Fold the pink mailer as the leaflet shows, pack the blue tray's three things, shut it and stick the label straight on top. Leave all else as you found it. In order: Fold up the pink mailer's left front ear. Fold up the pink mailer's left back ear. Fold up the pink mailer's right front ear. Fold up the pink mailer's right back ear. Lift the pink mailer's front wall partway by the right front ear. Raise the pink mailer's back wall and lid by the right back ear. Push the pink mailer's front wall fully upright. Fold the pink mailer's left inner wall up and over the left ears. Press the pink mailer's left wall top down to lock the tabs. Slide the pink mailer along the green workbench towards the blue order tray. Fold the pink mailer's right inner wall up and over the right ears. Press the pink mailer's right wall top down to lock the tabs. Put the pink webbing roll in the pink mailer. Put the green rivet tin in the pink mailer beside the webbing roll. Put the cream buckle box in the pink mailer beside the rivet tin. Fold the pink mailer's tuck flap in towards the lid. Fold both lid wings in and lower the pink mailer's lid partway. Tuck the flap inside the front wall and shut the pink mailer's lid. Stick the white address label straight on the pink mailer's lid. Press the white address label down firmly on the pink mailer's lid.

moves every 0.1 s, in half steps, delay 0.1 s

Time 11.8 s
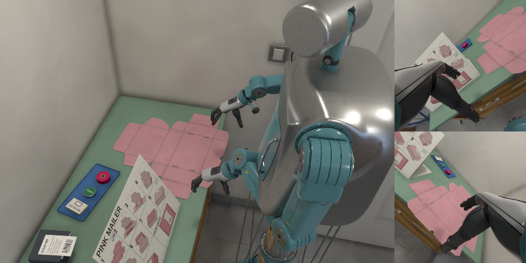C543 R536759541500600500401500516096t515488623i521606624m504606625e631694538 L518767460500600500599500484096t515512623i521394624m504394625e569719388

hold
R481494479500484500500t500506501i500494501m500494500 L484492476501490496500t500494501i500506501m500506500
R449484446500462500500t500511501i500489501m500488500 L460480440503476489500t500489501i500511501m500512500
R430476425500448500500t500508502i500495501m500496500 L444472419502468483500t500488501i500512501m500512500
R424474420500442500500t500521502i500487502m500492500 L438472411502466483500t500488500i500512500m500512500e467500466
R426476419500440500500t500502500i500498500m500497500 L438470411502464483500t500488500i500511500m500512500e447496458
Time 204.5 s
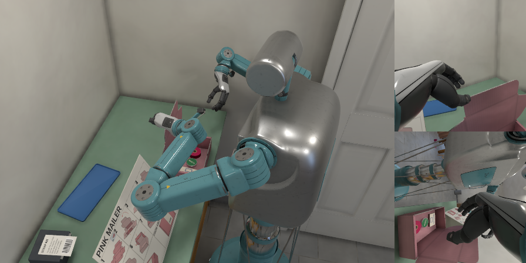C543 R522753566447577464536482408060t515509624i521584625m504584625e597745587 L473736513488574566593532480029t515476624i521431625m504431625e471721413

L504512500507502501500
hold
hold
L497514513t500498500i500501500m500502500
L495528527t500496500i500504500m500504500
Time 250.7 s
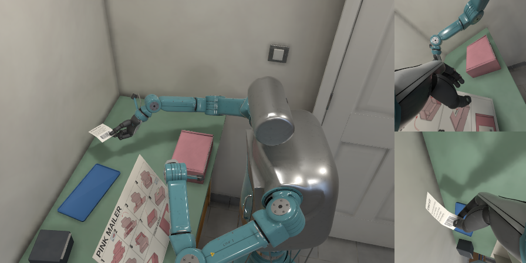C543 R417778549412500453500600500000t515541624i517551625m506545563e533762577 L484772477499600509521509403035t515478624i521428625m504428625e497754385

B499508457
B499506467
B500504477
B500502487
hold
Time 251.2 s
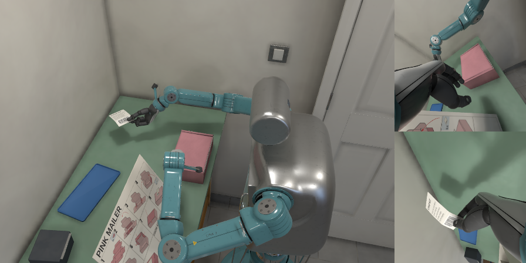C543 R430778567406500465500600500000t515541624i517551625m506545563e546762579 L487772487500600509508509401035t515478624i521428625m504428625e488754393

hold
R538500486500490500500 B500500500
R577500475500478500500
R596500471500474500500
R594500471500474500500
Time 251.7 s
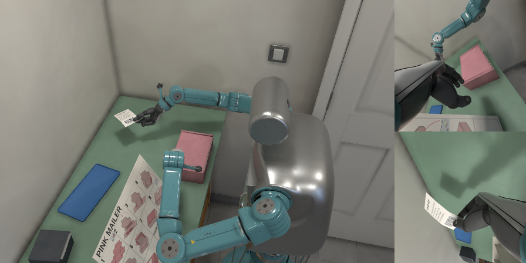C543 R438778565409500458500600500000t515541624i517551625m506545563e553762583 L487772488500600509507509401035t515478624i521428625m504428625e488754393

R592500470500472500500
R593500467500472500500
R594500469500472500500
R594500469500472500500
R594500469498472502500
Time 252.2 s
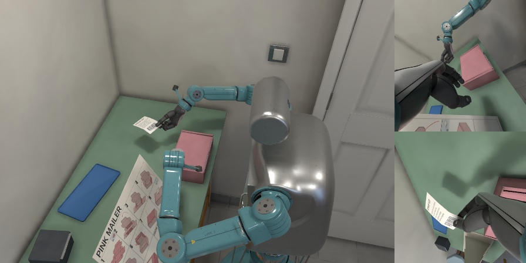C543 R466778556423501437501600500000t515541624i517551625m506545563e578755592 L487772488500600509507509401035t515478624i521428625m504428625e488754393

R592500470498472500500e563438520
R578500472500476500500e546432517
R563500477500480500500e531428514
R555500479500482500500e528450507
R564498475500480500500e543512489
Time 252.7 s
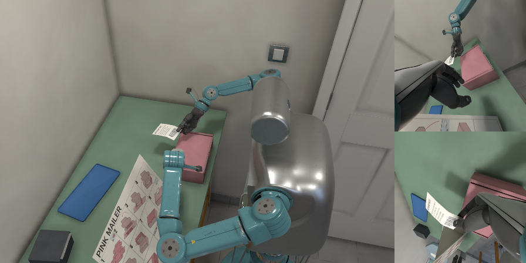C543 R486778549436500423500600500000t515541624i517551625m506545563e588740596 L487772488500600509507509401035t515478624i521428625m504428625e488754393

R578500470498476500500e562562473
R583508475500476500500e565562469
R579520476500478500500e555546469
R555520481500484500500e537526478
R524510489
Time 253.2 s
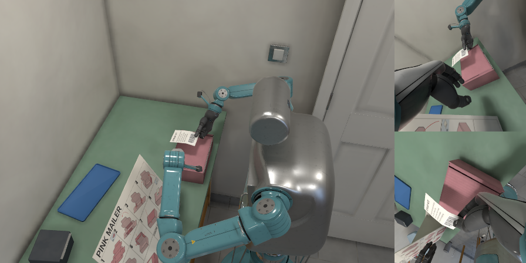C543 R508780541453500412500600500000t515541624i517551625m506545563e604750589 L487772488500600509507509401035t515478624i521428625m504428625e488754393

R505502497500496500500
hold
hold
R500500500500500498500 L501506526498502500500
R500502500 L503516565496506501500
